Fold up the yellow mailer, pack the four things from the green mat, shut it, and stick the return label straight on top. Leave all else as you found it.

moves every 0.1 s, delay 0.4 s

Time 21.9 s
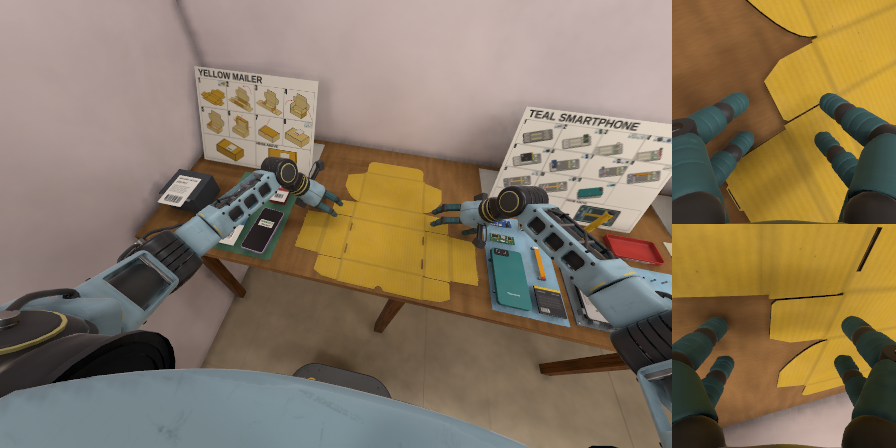C556 R587649355477590538405472510089t519448631i519553631m481553631r481447631e609585258 L496650372552583520571471436055t519535631i519465631m481465631r481535631e428597294 E512555

R494502479 L494502477499501499500
R493501470t501498499 L492503468
R492502464500501501500 L492503463m500493500
R492502462 L492504461m500496500
R492502461t501500500 L492504462m500498500
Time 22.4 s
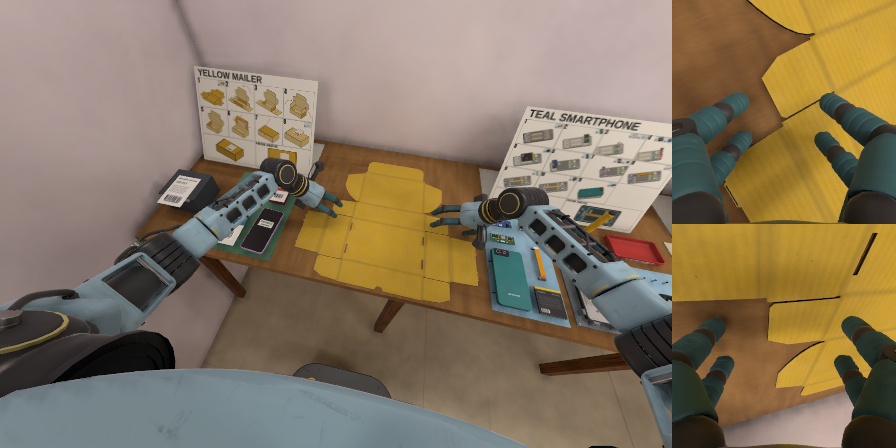C556 R586649354477589538405472510091t518446631i519553631m481553631r481447631e609585256 L495650370552583520571471436055t519535631i519465631m481464631r481535631e427597293 E512555

R491501460t501501500 L492504462m500501500
R491501460 L492504462498501500500
R491501460500501501500t501501500 L493504461m500502500
R492501462t501502500 L493504463m500503500
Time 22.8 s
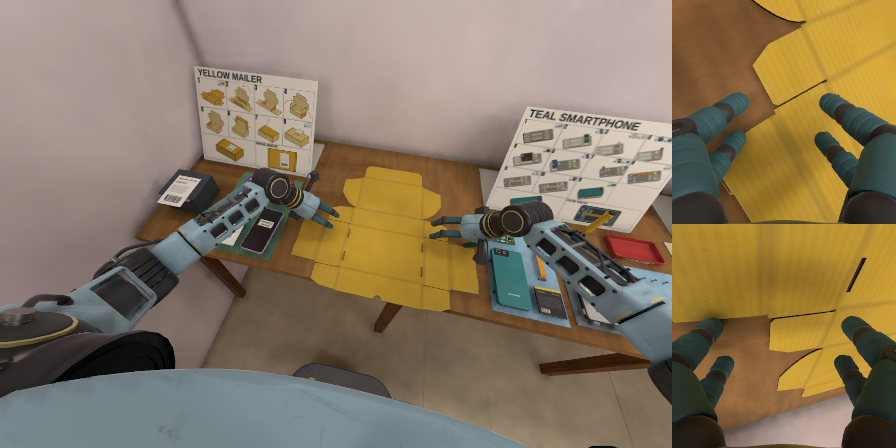C556 R584649342478589539405472511092t518445631i519553631m481553631r481447631e614585247 L492649359552583520571471435055t519535631i519464631m481458631r481535631e418599286 E512555

R493500466 L494502468m500503500
R496492481t500502501 L498494484m500503500
R497484496498500501500 L502485502498500498500
R487481499495500499500 L506483518495498494500m500502500
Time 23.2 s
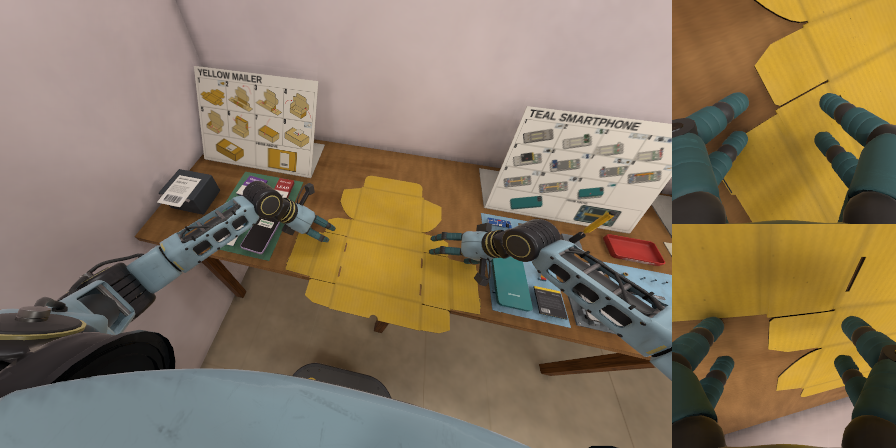C556 R581649330478589539405472511092t519445631i519553631m481553631r481447631e620583238 L489649347552583520570472435055t519535631i519464631m481460631r481535631e411599279 E512555

R472486490491501496500t499500500 L507486526491496489500
R458493478487502493500 L508493527487493485500
R449499469485502492500 L507497527486492484500
R445502466484502491500 L507500526486491483500
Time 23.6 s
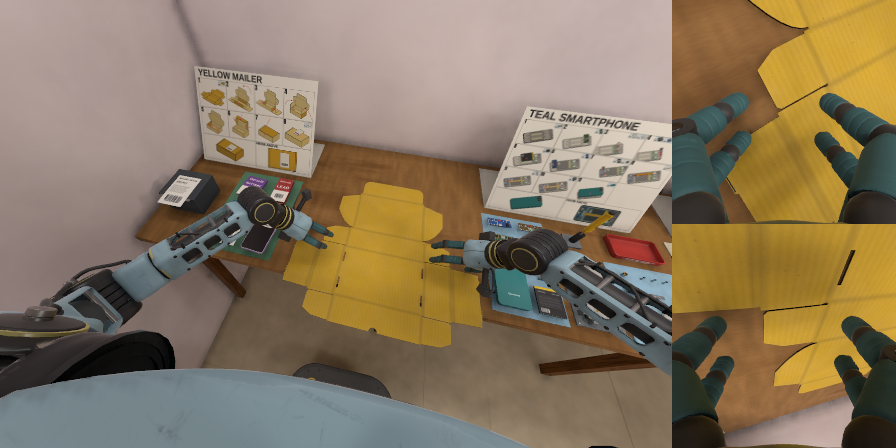C556 R579646325478589539405471512090t519447631i519553631m481553631r481447631e622580233 L489647343553583519570470435055t519535631i519464631m481463631r481535631e407599276 E512555

R444504464483502491500 L508501525486491483500
R444505464483502491500 L508502525486491483500
R446506465484502491500 L508502525486492483500
R453510469486501492500 L508502525486492483500
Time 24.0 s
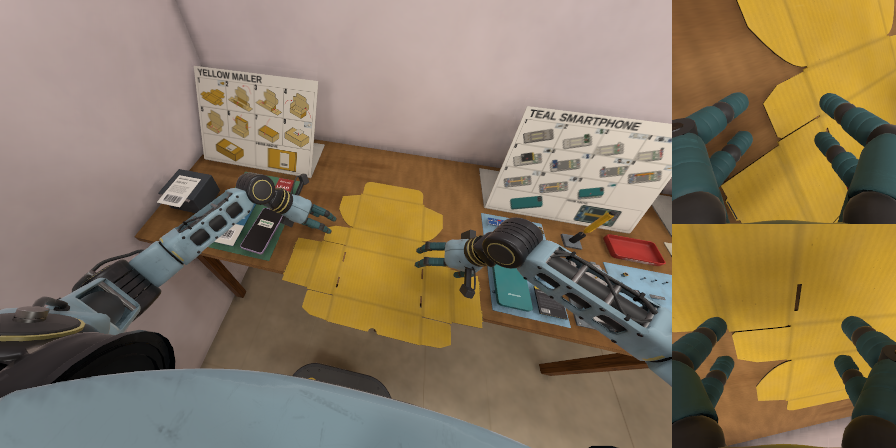C556 R568643319484595528404479517090t519447631i519553631m481553631r481447631e620582238 L491644351563577512568453444055t519535631i519464631m481464631r481535631e412600280 E512555

R463514476489501494500 L508501525486491484500
R478519484 L508501524486491484500
R489521491 L508501521486492484500
R497521495 L507500518488493486500
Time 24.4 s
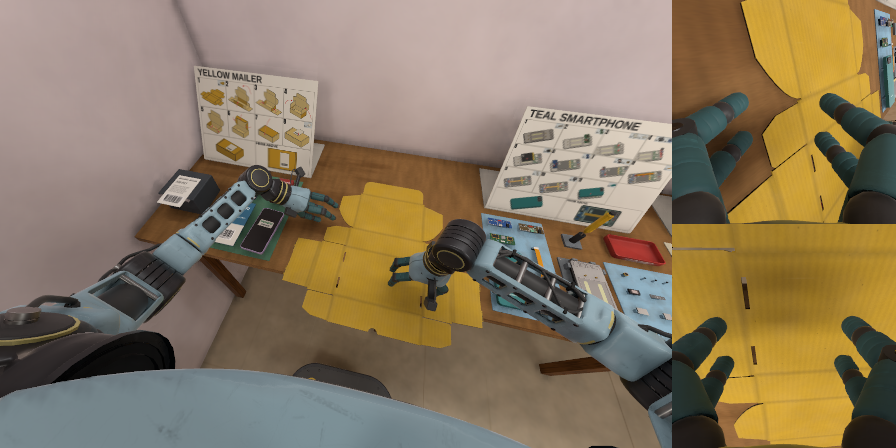C556 R547645306495600509403494522090t519447631i519553631m481553631r481447631e611590248 L494645361577563506560430462055t519535631i519464631m481464631r481535631e421601285 E512555

R500519498499500500500 L507500513490494489500
R501514498 L504499507494496493500
hold
L501498497
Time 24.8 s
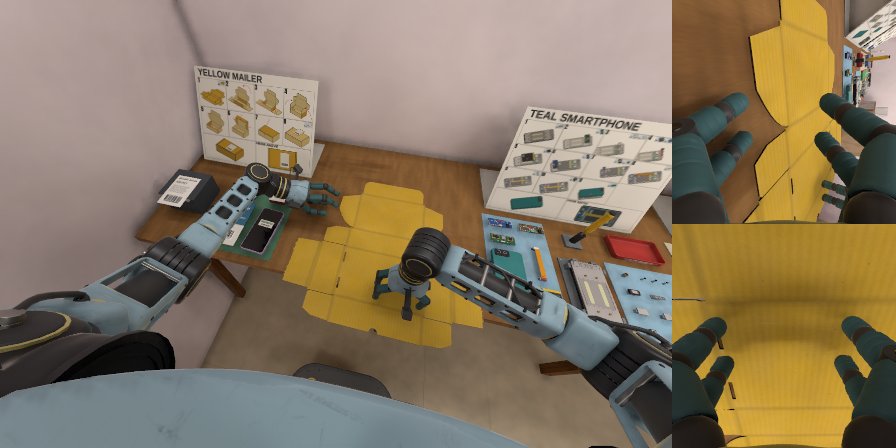C556 R540650301500600501403500523090t519447631i519553631m481553631r481447631e603595253 L496645369587550504549416478055t519535631i519464631m481464631r481535631e432599292 E512555

hold
hold
Rr500501500
R501504498502500500500
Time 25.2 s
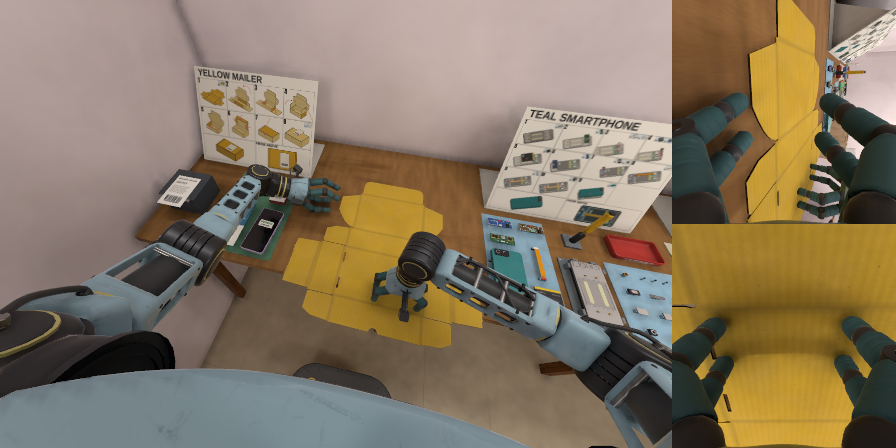C556 R540654301500600500403500523090t519447631i519553631m481553631r481447631e602596253 L498645373591540505540409489055t519535631i519464631m481464631r481535631e439595298 E512555

R501504497504500499500e498500504
R501504497508500498500
R500504496511500498500
R500505496513500497500
R501505496513500497500
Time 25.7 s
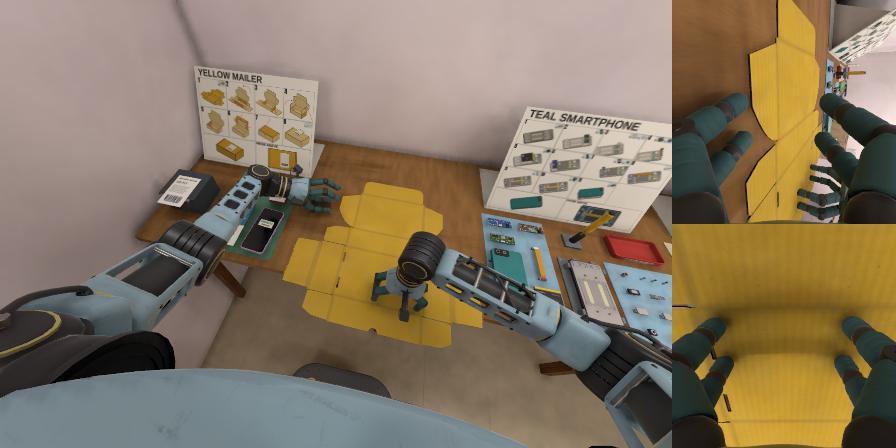C556 R540654301500600500403500523090t519447631i519553631m481553631r481447631e602596253 L498645373591540505541409489055t519535631i519464631m481464631r481535631e439595298 E512555

R501505497511500498500 L505498495
L514498493
L525498491
L534499489
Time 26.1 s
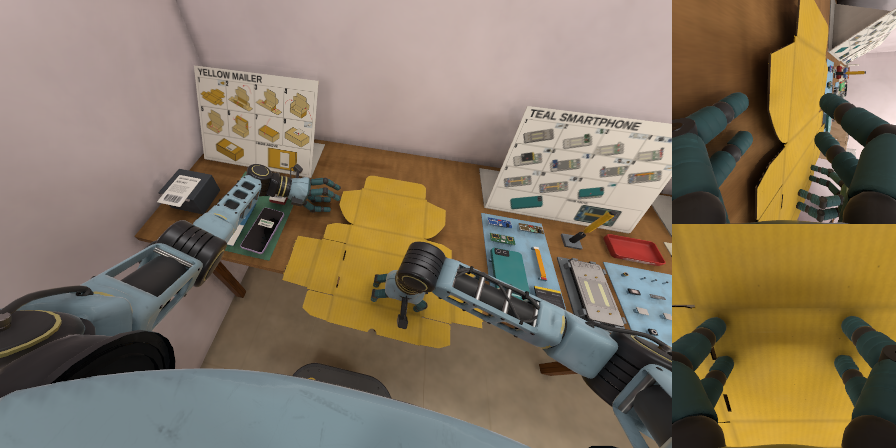C556 R540654301503599511403500523090t519447631i519553631m481553631r481447631e603596251 L498645374591541505541409489055t519535631i519464631m481464631r481535631e439595298 E512555

R501504499500500500500 L538499488
L539498487
R502504499498500500500r500501501 L537498487
R502504500495500501500 L533499489
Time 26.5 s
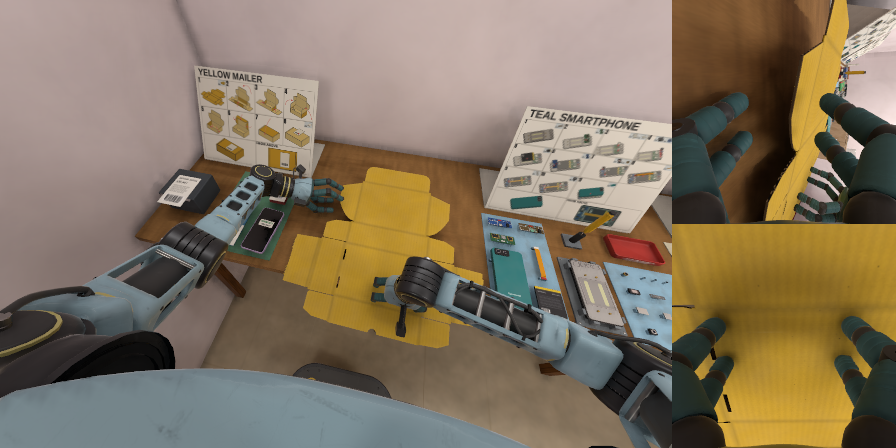C556 R540654300505598520403500523090t518447631i519553631m481553631r481447631e605596250 L501645373591541505541409489055t519535631i519464631m481464631r481535631e440596297 E512555

R502504501491500502500m500499500 L525499492
R502504502488500503500m500499500r500501500 L514499494
R502504502487500504500
R502504501488500503500i500499500
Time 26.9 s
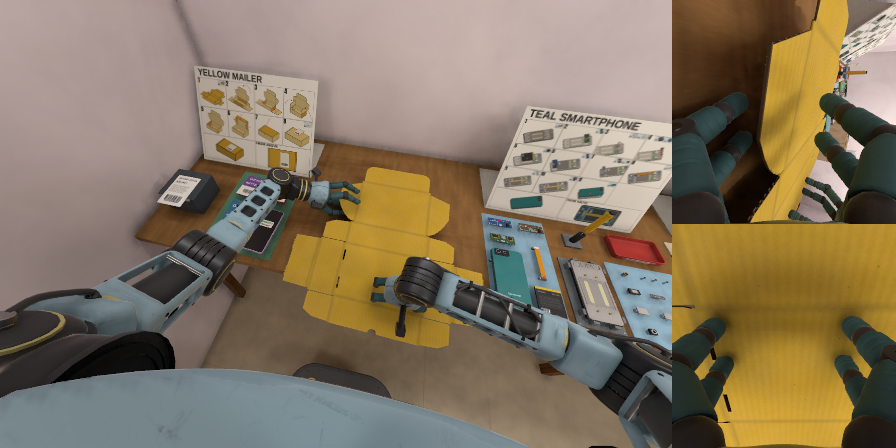C556 R539654300505598520403500524090t518447631i519553631m481553631r481447631e604596250 L514645370591541505541410489055t519535631i519464631m481464631r481535631e444599295 E512555

R501501499491500503500
R501496497 Li500501500
R502492502r500502501 Li500501501
R505490514r500503501
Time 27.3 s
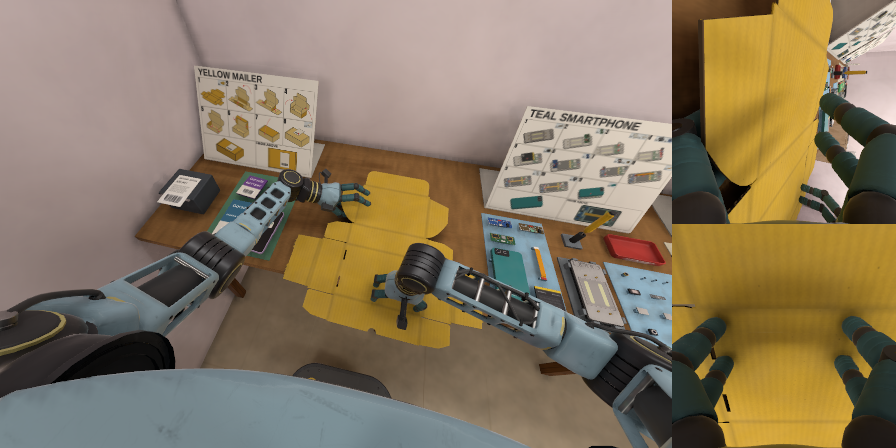C556 R540654301503599510403500524091t519447631i519553631m481553631r481446631e603596252 L520645368591541505541409489056t519535631i519464631m481464631r481535631e447599295 E512555

R507492525r500501500 Li500501500
R509498533r500499500
R508505529500500500500
R506509520i500501500
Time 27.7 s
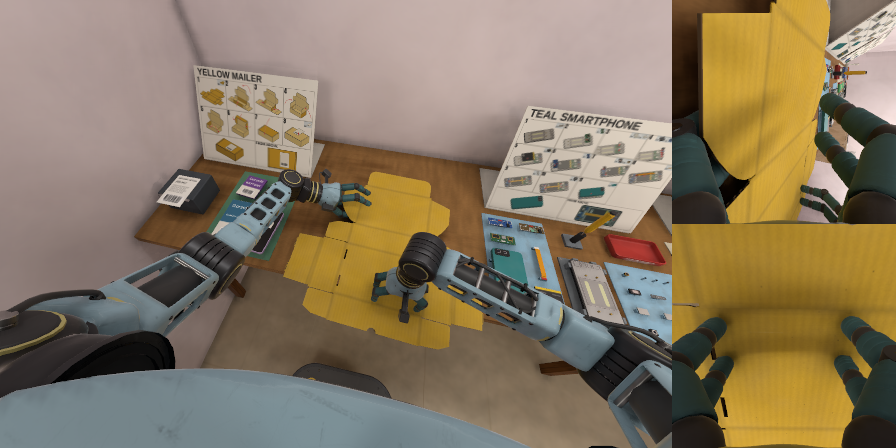C556 R540653300500600501403500524089t519447631i519553631m481553631r481447631e602595253 L520645368591540505541409489055t519535631i519464631m481464631r481535631e446599294 E512555

R504511509 L500496496502502501500
R502511503 L501491494504504501500
R502510500 L501485492508507501500e495494506
L501480489512510501500m500502500
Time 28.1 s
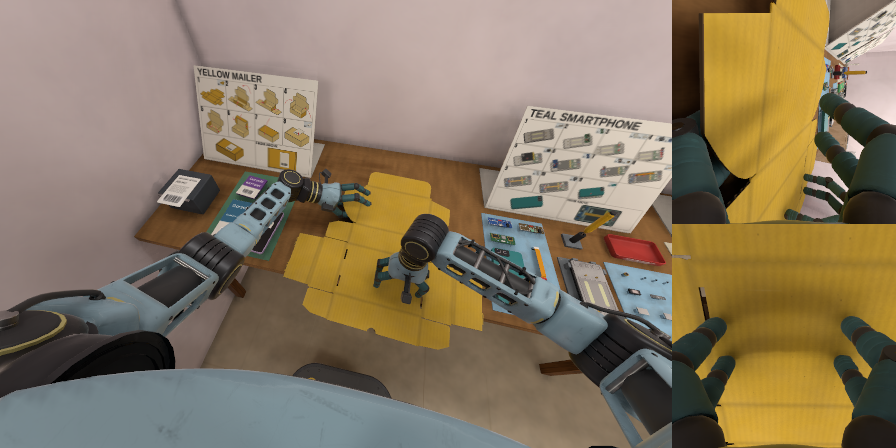C556 R542652310500600500403500524089t519447631i519553631m481553631r481448631e600594257 L520645368591541505541409489055t519535631i519465631m481464631r481535631e446599294 E512555

Rm500501500r500501500 L500478487514512501500m500503500
R502507499 L500479487513511501500m500505500
L500481487512511501500
L500483487511510500500m500506500
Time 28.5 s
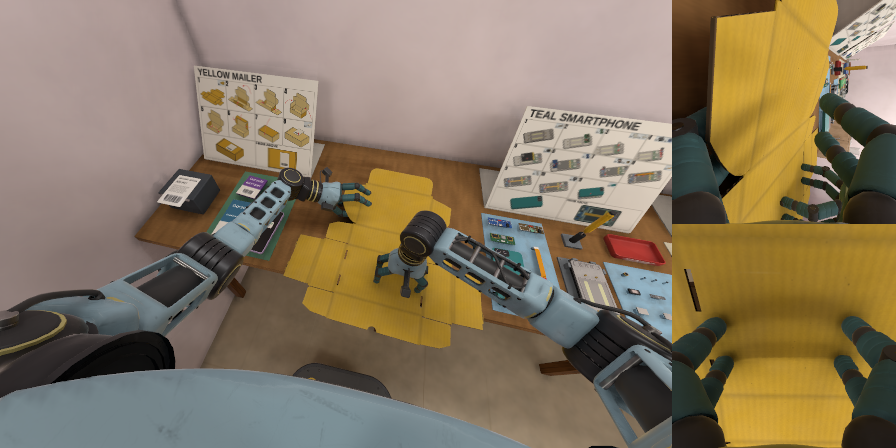C556 R542654313500600500403500524090t519447631i519553631m481553631r481446631e599594258 L520643367591541503541410484054t519535631i519465631m481462631r481535631e446599294 E512555

R501507498501500500500 L499485487510509500500m500507500
R501506498503500500500 L498486485510509500500i500499500
R501506497505499499500 L498486484510509500500m500508499
R501506497506499499500r500502500 L498485483511509500500
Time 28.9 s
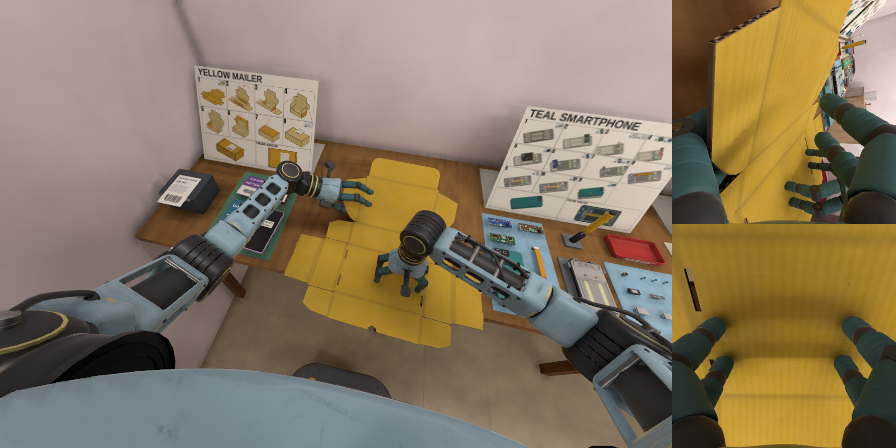C556 R543654313500600500403500524090t519447631i519553631m481553631r481446631e599594259 L520636364591542498538414465054t519535631i519465631m481461631r481535631e441600294 E512555

R501506496509500498500 L498484480513509499500
R501506496514500497500i500500501m500501501 L497482474516509499500m500507499
R501505494519500496500 L495482468518510498500
R501505493522500495500r500499500 L493483463520510498500i500501500m500506500
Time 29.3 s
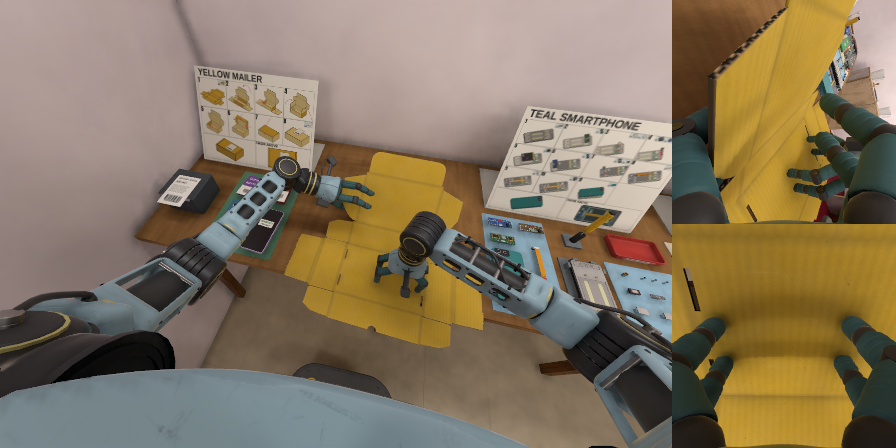C556 R543654313500600502403500524090t519447631i519553631m481553631r481446631e600594258 L519632360591542495535419453055t519535631i519465631m481462631r481535631e438601292 E512555

R501505493524500494500t499501501m500499500r500499500 L492486461520510498500m500506500
R501506493524500494500 L492489460520510498500
R500506492524499494500 L492493460520510498500
R500507493524499494500 L492497460519510498500
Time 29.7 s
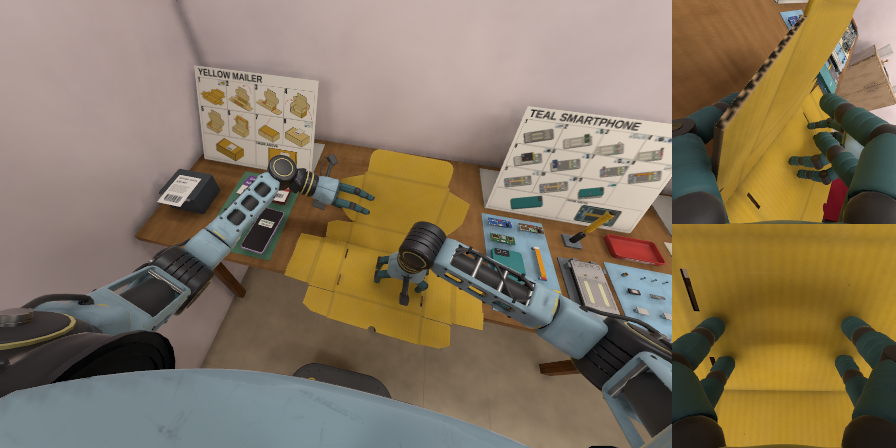C556 R543653313503599515403500524090t519446631i519553631m481554631r481448631e602595256 L518626352590542493528429435055t519535631i519464631m481464631r481535631e432603288 E512555

R500507493525499494500 L493500461519510499500
R501507493525499494500 L493503462518510499500
R501508493524499494500t501502501e494509491 L494507463517510499500
R501508493523499494500i500501501 L494510464516509499500
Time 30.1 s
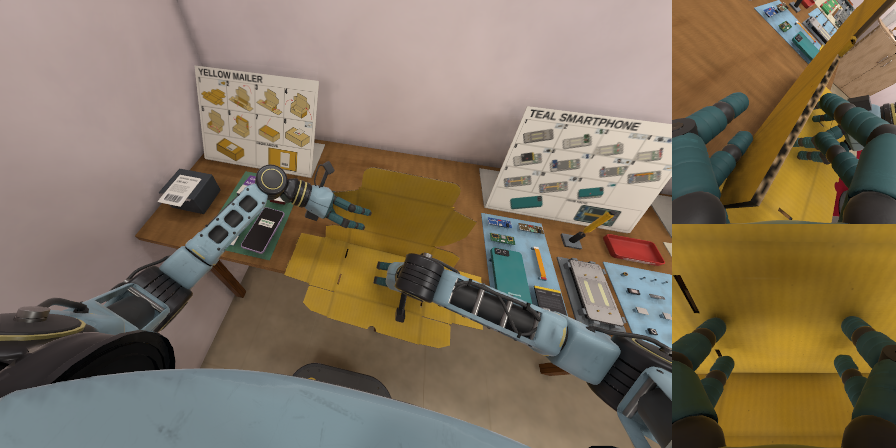C556 R543652312510591540403500525090t518447631i519553631m481553632r481447631e605596251 L515622340590542493518446418055t519535631i519465631m481464631r481535631e423606280 E512555

R501508494519499495500 L494513467516508499500
L493515470515508499500
Rr500502500 L493516473513507499500
Rt501504500i500493501m500494501r500507501 L494516476512506499500
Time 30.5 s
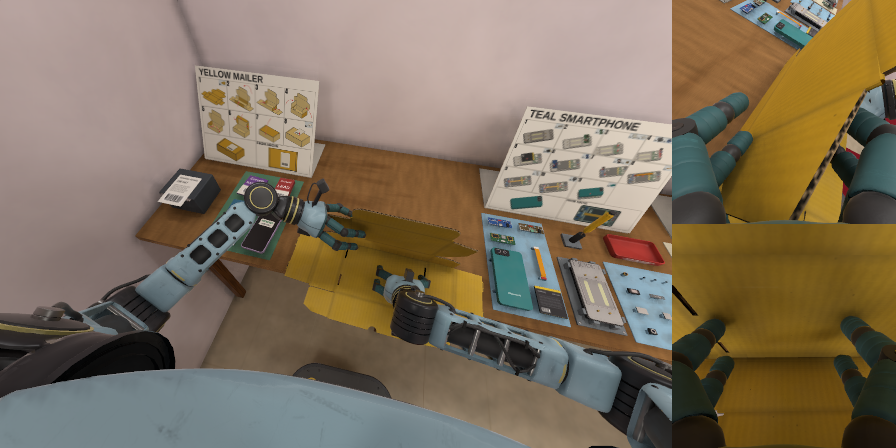C556 R542651310515578560403499525090t517446631i519552631m481553632r481447631e605598245 L512622330590542493510463407055t519535631i519465631m481464631r481535631e416607271 E512555

Rt501508500i500488501m500488501r500513501 L495515480510505499500m500503500
Rt501509501i500486501m500487501r500513501 L496513484509505500500
Rt501508501i500487501m500492500r500507501 L497510488m500503500
Rt501505501i500490501m500500499r500499501 L499506493503502500500m500503500
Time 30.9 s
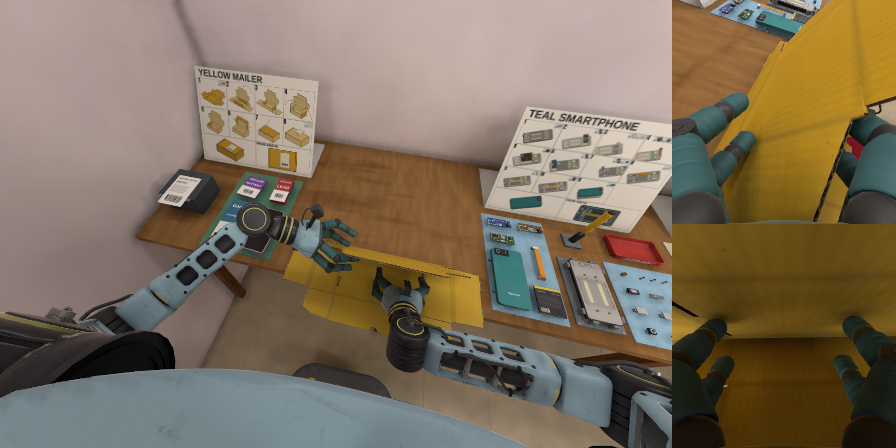C556 R542651309518564575403499524091t517447632i519554632m481553632r481447631e604600243 L509627318590542492499483401055t519535631i519465631m481466631r481535631e410607263 E512555

Rt501503501i500493501m500505500r500495500
Rt501502501i500495501m500506500r500493500
Rt501501500i500496500m500506499r500494499 Lm500504499
Rm500505499r500495499 L501501499
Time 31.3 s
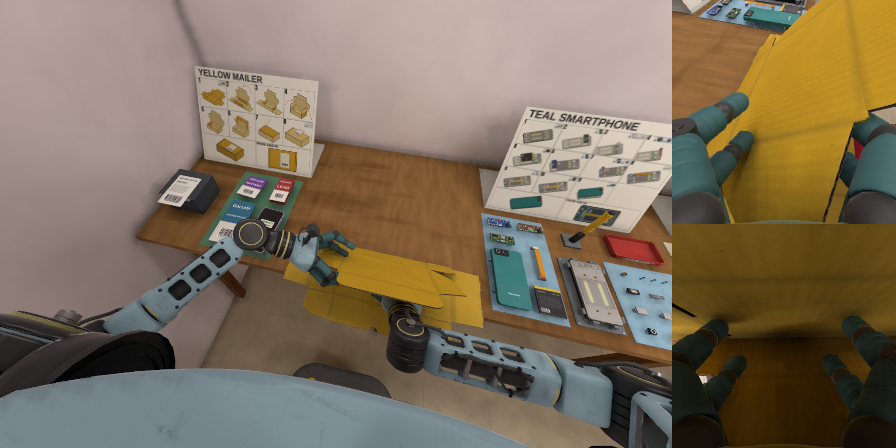C556 R542651309518564575403499524089t517449631i519553631m481542632r481459632e604600243 L507631312590542492494494400055t519536631i519465631m481465631r481535631e408607258 E512555

Rt502500500i500497500m500504499r500496499 L501500500498500501500
Ri500498501m500503500 L503496506495498501500t500499500
Rr500498500 L505490514491496501500
L508484524485493502500
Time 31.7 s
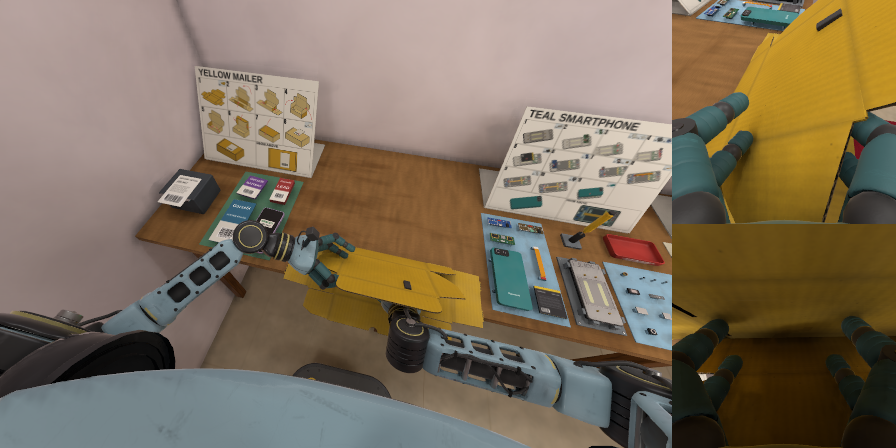C556 R542651309518564575403499524089t517448631i519553631m481546632r481454632e604600243 L507631312591542492493495400055t519536631i519465631m481464632r481535631e408607257 E512555

Rm500501500 L511480533481491502500
Ri500498500r500499500 L512481538479490502500m500501500
R502506499t501499500 L513483541478489502500
R502506500496500501500 L513488543478489502500m500499500
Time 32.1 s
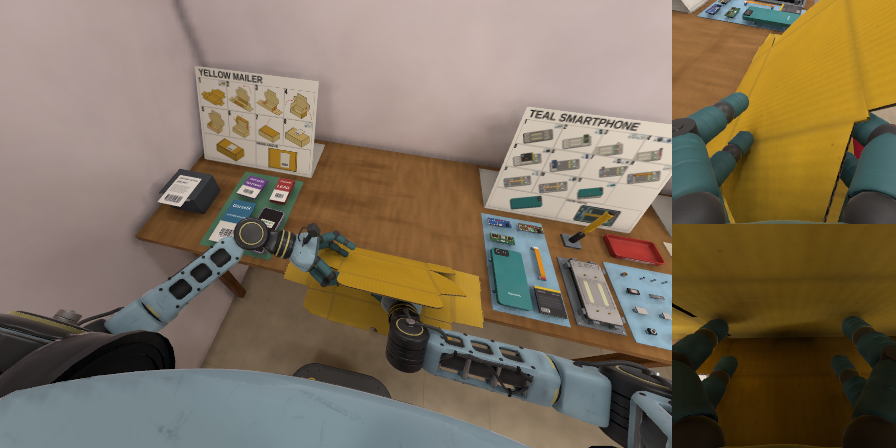C556 R542651309518564575403499524089t517448631i519553631m481550631r481450631e604600243 L507631313590542492494493400055t519536631i519465631m481465631r481535631e409607259 E512555

R503507501492500502500 L514492543478489502500
R503507502487500503500 L514498543478489502500m500497500
R504507503482500504500 L513502543478489503500
R504508504479500505500i500499501 L511507542478489503500
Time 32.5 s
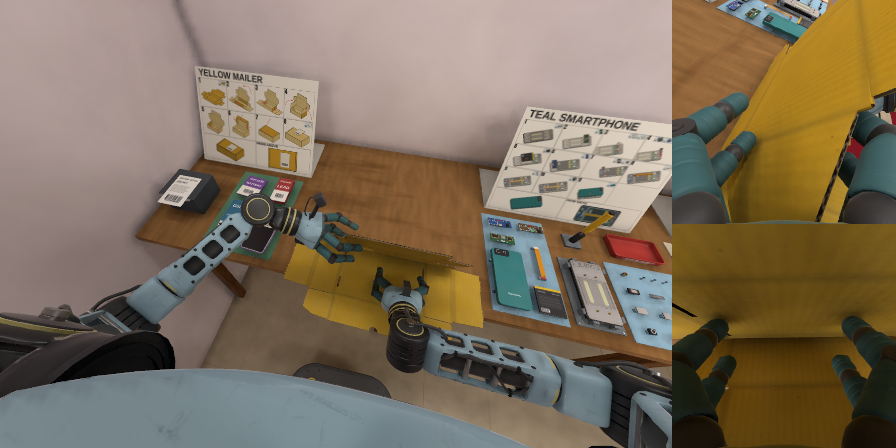C556 R542651309518564575403499524089t517448631i519553631m481551632r481449632e604600243 L511624325590542491505469405054t519535631i519465631m481467631r481535631e414607269 E512555

R504507505478500505500 L506510541479489503500t500501500
R503504504480499505500 L487511536483491502500
R503501504483499504500 L464509530488493502500
R504497506483500504500 L445507520494495502500t500499500
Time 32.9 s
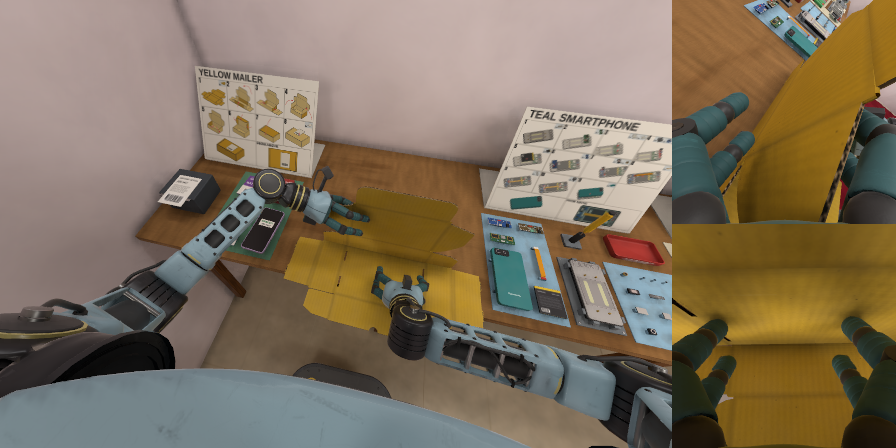C556 R542651310516573566403499524089t517448631i519553630m481551632r481449632e605599245 L515622340590542491516446417055t519535631i519465631m481466631r481535631e423606281 E512555

R504494507482500505500 L438507508499498504500
R503494509480500505500 L445510484505501508500
R503496511479500506500t500499500i500501500m500502500r500498500 L456513461510504511500e455496472
R504499513479500506500i500501500 L466515443513506514500e450495461
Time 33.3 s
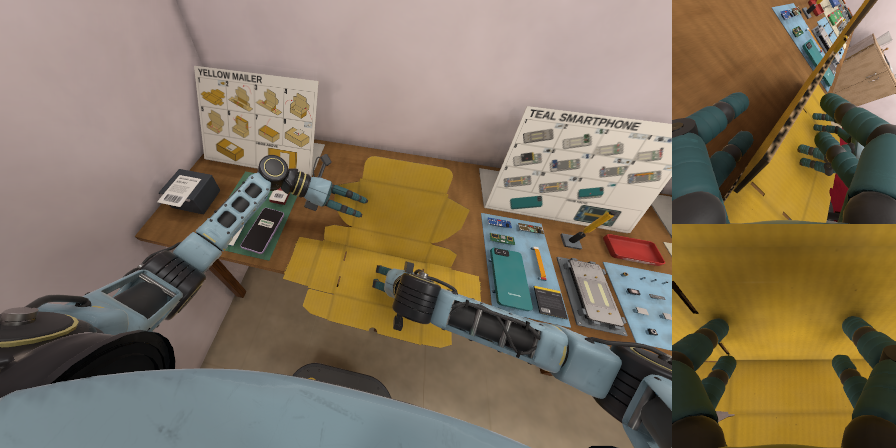C556 R542652311512586549403500524089t517449631i519554631m481551632r481449632e604597249 L514625351590542491525431432055t519536631i519465631m481465631r481535631e428603287 E512555

R504500514480500506500 L473516435515507515500
R504502512482500505500 L480516435516509516500
R503504510485500504500 L486515439516510516500
R503509506490500503500 L493513445516510516500
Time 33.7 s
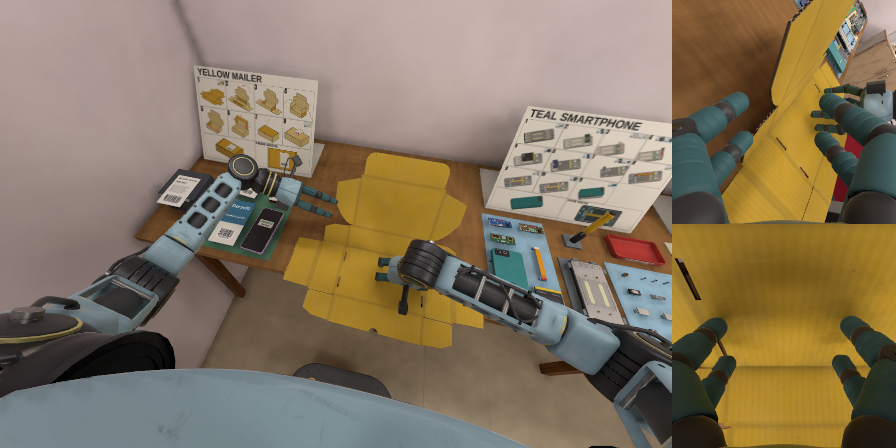C556 R543651313507596527403500524089t518448631i519552631m481551632r481448632e603594253 L493628350587548493531434431054t519535631i519465631m481465631r481535631e417601281 E512555

R503513503 L498512452516511516500
R502515501498500501500 L503510458517511516500
R501515499 L507509462517511515500
R501512499 L510508466517511515500
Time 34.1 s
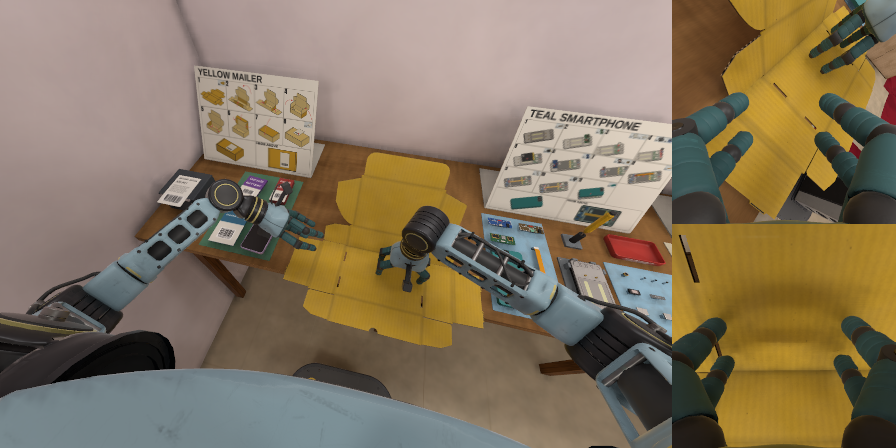C556 R544651318501600505403500524090t518447631i519553631m481553632r481447632e599593259 L485634331577564497535453419054t519535631i519465631m481465631r481535631e401597268 E512555

R502512499500500500500 L512509469516511515500
Rm500501499 L514509473516511515500
R502512498r500501500 L515508475517511515500
Rt500501501 L516507475517511515500
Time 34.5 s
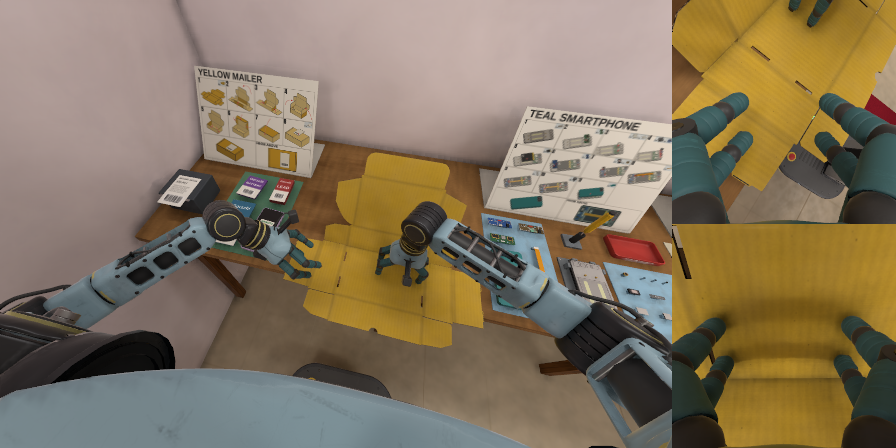C556 R544654319500600500403500524090t518446631i519553631m481553632r481446631e598594261 L484638317564577502532476408054t519535631i519465631m481465631r481535631e394593263 E512555

Rt501501500 L516507475517511515500
Rt501502500m500501500 L516507475517510515500
Rr500502500 L516507475517510515500
L516507475517510515500
